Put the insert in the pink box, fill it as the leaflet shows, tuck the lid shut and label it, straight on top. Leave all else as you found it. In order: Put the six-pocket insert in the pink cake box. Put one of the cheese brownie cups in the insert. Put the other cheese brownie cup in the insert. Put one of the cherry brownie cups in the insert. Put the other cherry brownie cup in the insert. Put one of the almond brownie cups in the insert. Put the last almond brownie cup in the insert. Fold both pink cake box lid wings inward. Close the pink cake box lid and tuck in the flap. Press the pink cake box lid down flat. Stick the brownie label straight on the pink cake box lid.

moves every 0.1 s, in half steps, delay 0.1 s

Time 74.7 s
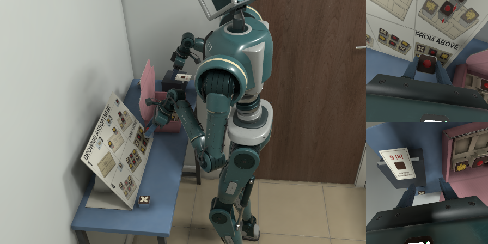C539 R468789708460592506486500401060e559770698 L442789602439579500506504600042e507779542

L515482604501528498500e474496565
L517484605501526498500e475494568
L518486606501524498500e467490564
L517486605503520499500e464484563
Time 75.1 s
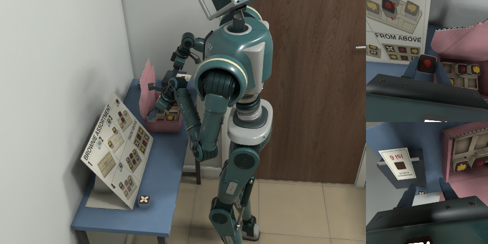C539 R468789708460592506486500401060e559770698 L445786625441580514528504596042e502779556

L517490605503518499500e462480562
L519494604503514499500e452472559
L522500603502508501500e443464559
L524510600e449460562
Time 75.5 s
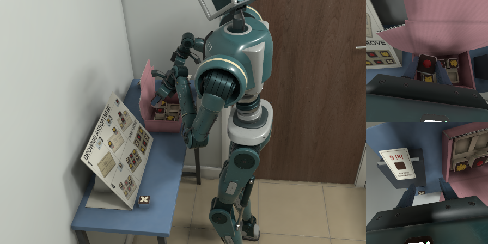C539 R468789708460592506486500401060e559770698 L449783648444580522540503591042e493774570

L530528587504492502500e474466561
L537544566505482503500e499476555
L546560524505474503500e505488527
L550568484505468503500e502500501
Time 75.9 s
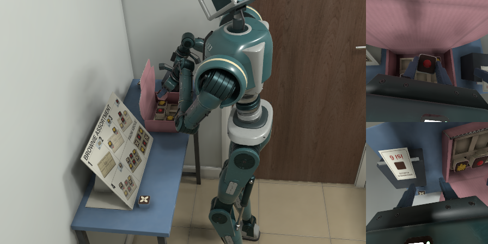C539 R468789708460592506486500401060e559770698 L456789667441579520535502594042e486767583

L541558464505472503500e497506488
L530542465504480502500e498506486
L516522481e498502490
L505508494
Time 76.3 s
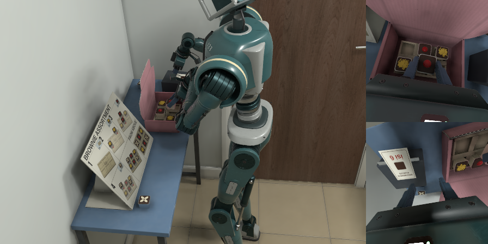C539 R468789708460592506486500401060e559770698 L465801661436577511516500599042e486767582

hold
L500500500
L500504500
L500520500500498500500
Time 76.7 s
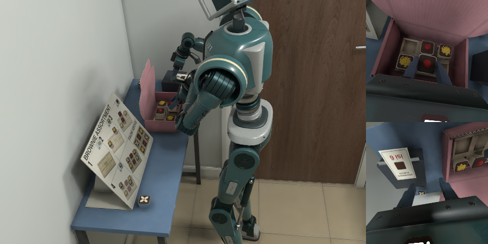C539 R468789708460592506486500401060e559770698 L465802661437577510515500599042e486767582

L498536499e500500500
L498540499500498500500e497500501
L498536499e500502500
L501530498
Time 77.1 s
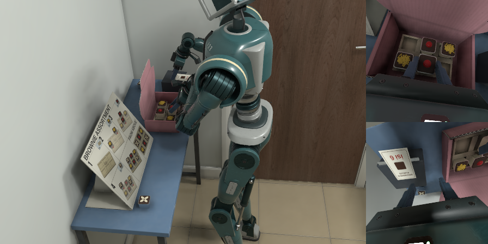C539 R468789708460592506486500401060e559770698 L465808661436577509514500599042e486767582

L502522501500500500510e497496501
L500512500
hold
hold
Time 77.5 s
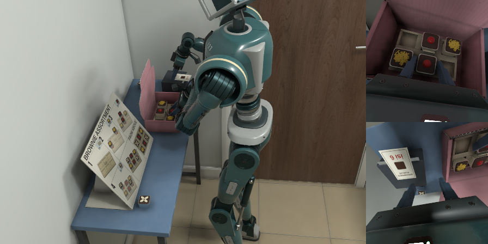C539 R468789708460592506486500401060e559770698 L465813661436577509514500599052e486767582

hold
hold
L500478500
R496500503 L500456496
R476502522 L498448477
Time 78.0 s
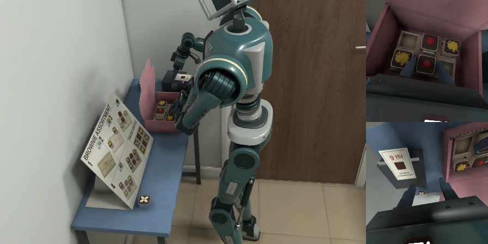C539 R468789708460592506486500401060e559770698 L465810661436577509514500599052e486767582

R451504543500502500500 L496452452
R430504555498506499500 L487456430
R419506559498508499500 L474462415
R413508554500510500500 L467476407
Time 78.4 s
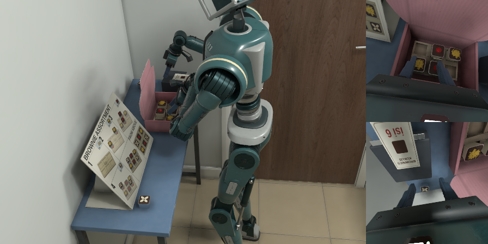C539 R457790718461592506483499401060e549769702 L463799649436577509514500599052e481768574

R406512549500512500504 L464488403
R402514538503516499500 L462496402
R403518527504518500500 L461500404
R421520513504516502500 L462504402
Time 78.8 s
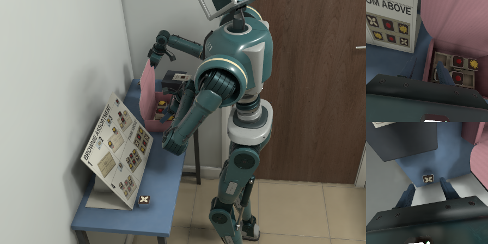C539 R436793728463592510473499404064e529765703 L455797628436576509514500599052e474767553

R443522504503512504500 L464506403
R470514499501508503500 L466504404
L469502406
L477498423
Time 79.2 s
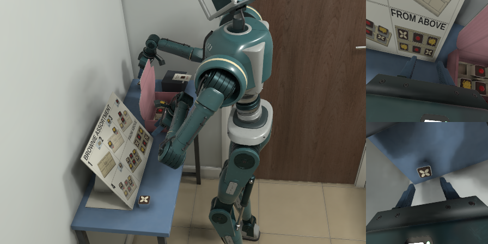C539 R426797729463592514465500406064e518762700 L447798607436576509514500599052e472763531

L485496442
L492498470
hold
hold
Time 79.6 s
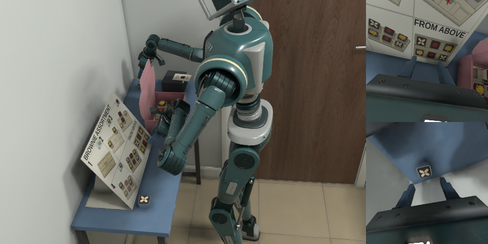C539 R426797729462592514465500406064e518762700 L445797597436576509514500599052e473757517

L500500500
R500504500
R496526505
R492552507
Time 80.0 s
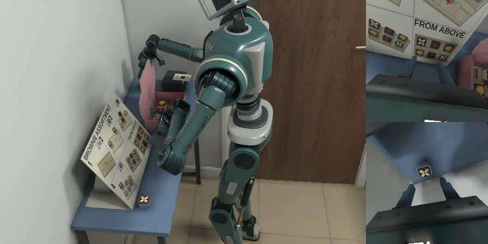C539 R426797729462592514465500406064e518763700 L445797597436576509514500599052e472757517

R489562508
R488560506
R489552504
R492544503
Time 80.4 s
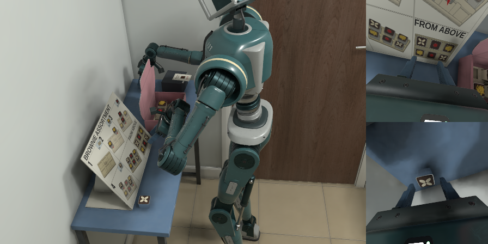C539 R424810730463592514465500406064e516763698 L445797597436576509514500599052e473757517

R495526502
hold
hold
R500498500500500500497
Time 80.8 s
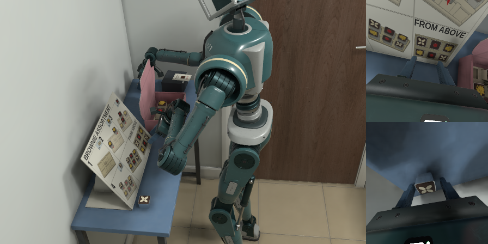C539 R423815731462592514465500406064e515763697 L445797597436576509514500599052e473757517

hold
R500500500500500500497
hold
R500500500500500500497
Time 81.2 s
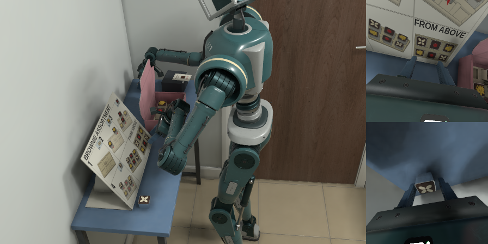C539 R423815731463592514465500406058e515763697 L445797597436576509514500599052e473757517

hold
R500500500500500500497
hold
R500500500500500500497
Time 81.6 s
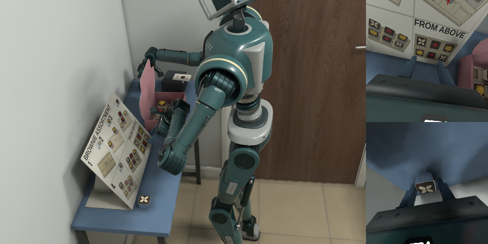C539 R423815731463592514465500406052e515763697 L445797597436576509514500599052e473757517

hold
R500500500500500500497
hold
R500500500500500500497
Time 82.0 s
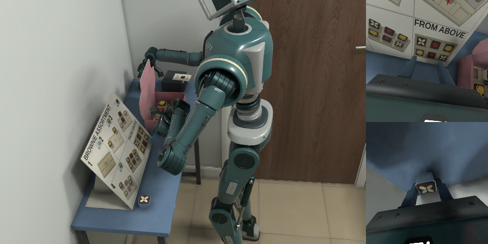C539 R423815731463592514465500406046e515763697 L445797597436576509514500599052e473757517

hold
R500500500500500500497
hold
R500500500500500500497
R500500500500500500497
R500500500500500500497
R500500500500500500497
R500500500500500500497
R504496502
R517472506
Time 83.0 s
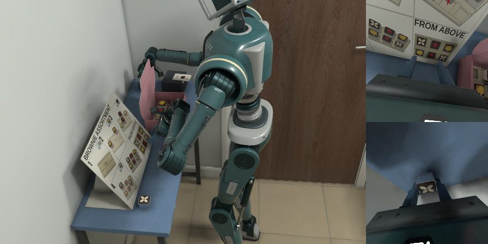C539 R423815731463592514465500406042e515763697 L445797597436576509514500599052e473757517

R535446510
R555430506500498500500
R565424498498496499500
R573430481499492497500
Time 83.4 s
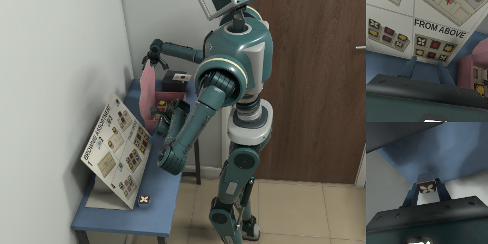C539 R432803732462592514466500406042e522764701 L445797597436576509514500599052e473757517

R576438465499490497500
R576452447499488497500
R572464432501488498500
R564478420501486498500e556520480
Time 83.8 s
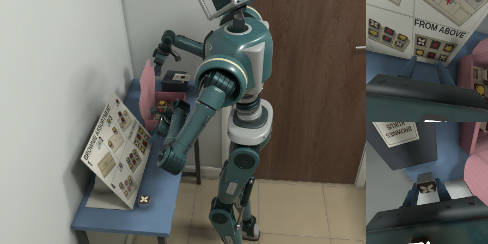C539 R446791725462592511473500404042e536767704 L445797597436576509514500599052e473757517

R557488412498488499500
R547500405498488499500
R541510400500490500500
R534518399500492500500
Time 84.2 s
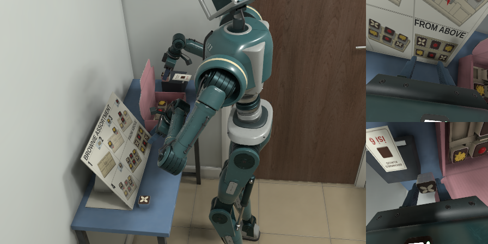C539 R459789704462592508483501401042e547771699 L445797597436576509514500599052e473756517

R531526402497492501500
R527538406
R522548415
R514550438499500502500
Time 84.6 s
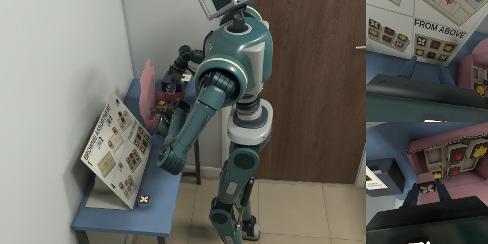C539 R465795685461592506487501401042e555775690 L445797597436576509514500599052e473756517

R510546465499502502500
R507528486
R503510495
hold
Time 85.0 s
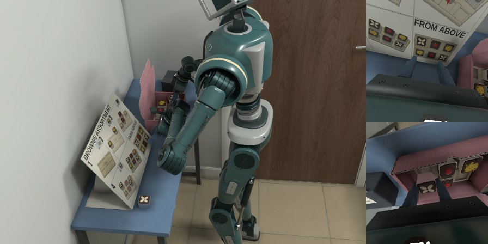C539 R467804676460592506486500401042e560776684 L445797597436576509514500599052e473757517

hold
R498516504
R497534505
R498538504500498500500
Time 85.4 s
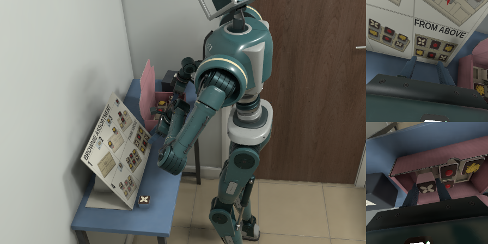C539 R467806676461592506486500401042e560776684 L445797597436576509514500599052e473756517

R500532500
R501528498
R500522500500500500510
R500510500
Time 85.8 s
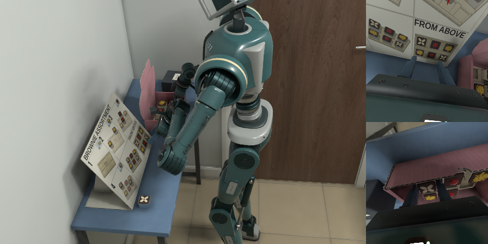C539 R467813676460592505487500401042e562776684 L445797597436576509514500599052e473756517

hold
hold
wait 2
R500478500
R497456501
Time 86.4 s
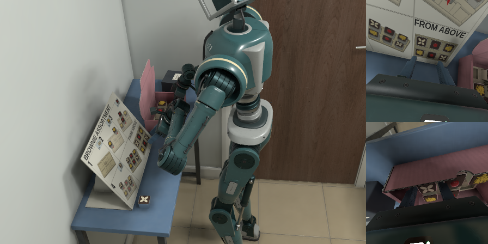C539 R467814676460592505487500401052e563776683 L445797597436576509514500599052e473756517

R488444507499500497500
R479440517500500496500
R469438536500500496500
R469438556
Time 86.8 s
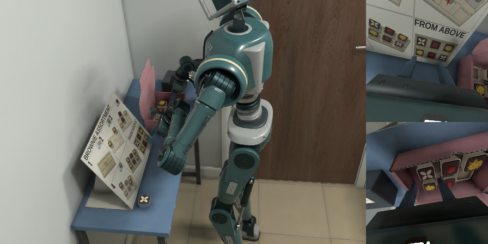C539 R464803678462592505487500401052e557776685 L445797597436576509514500599052e473756517

R476438569
R486442571501500503500
R495448557
R502460538500500504500
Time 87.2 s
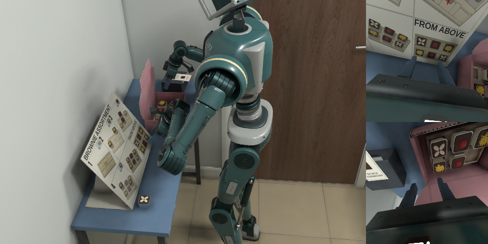C539 R459789692462592505487500401052e547773693 L444797597436576509514500599052e473756517

R502476519
hold
hold
hold
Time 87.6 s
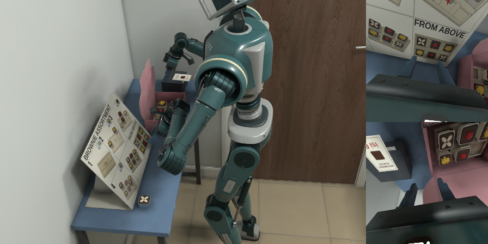C539 R460783697460592505487500401052e547772697 L445797597436576509514500599052e473756517

B496501500
B484503500
B469507500
L505498498500500500500 B456509500
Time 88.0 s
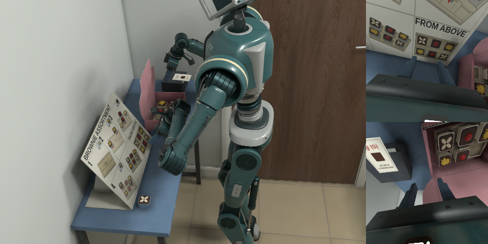C539 R461784696460592505487500401052e549772695 L446797596436577509514500599052e475756516

B452510500
B457509500
L497500501 B469507500
R496502503 B485503500
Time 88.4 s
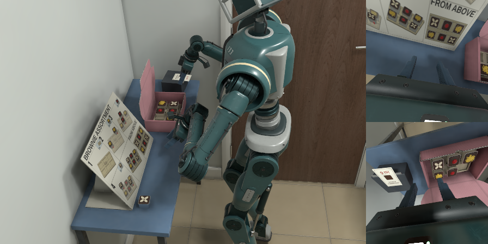C539 R480783686460591505487500401052e566772686 L465797586436576509514500599052e492757507

hold
hold
hold
hold
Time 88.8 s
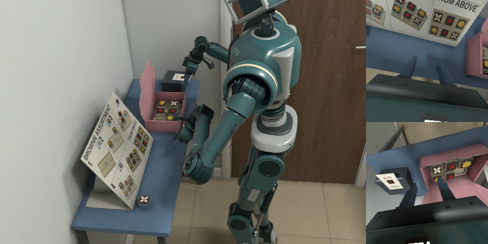C539 R483784685460592505487500401052e570772684 L467797585436577509514500599052e495756505

hold
hold
hold
Le521516499
Le545534499
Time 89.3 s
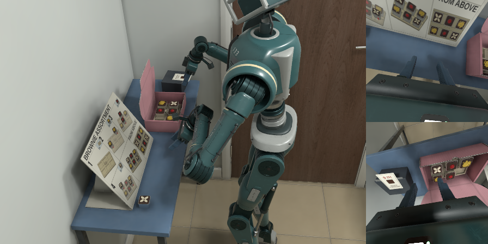C539 R483783685460592505487500401052e570772684 L467797585436577509514500599052e495756505

L502500501e559542501
L499498502e565542507
Le568540510
Le570538515
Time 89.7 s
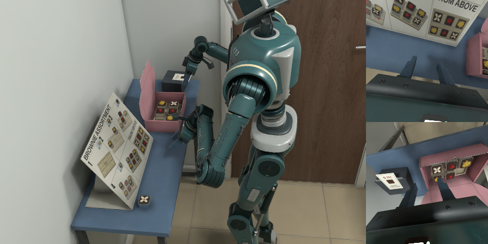C539 R483783685460591505487500401052e570772684 L467797585437577509514500599052e507764505

Le573536519
Le575534524
Le576532531
Le576528536
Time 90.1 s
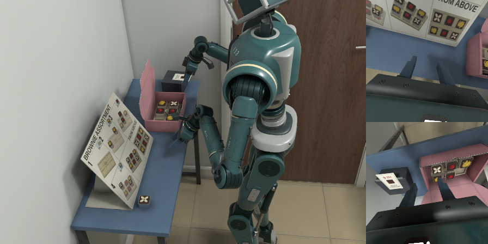C539 R483783685460592505487500401052e570772684 L467797585437577509514500599052e522772510

Le557518529
hold
hold
L475508482497498496500
